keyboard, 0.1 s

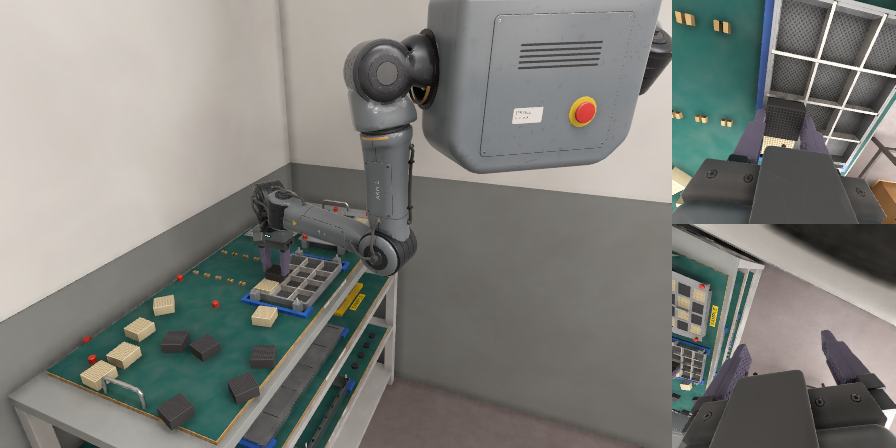R 389 257 1376, 0 100 0, 98 0 18, 94. L -176 595 1032, 0 100 0, 91 0 -41, 46. Base. Camera 656, -1 41 91, 100 3 0

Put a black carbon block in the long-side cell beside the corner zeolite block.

L> f6 x6
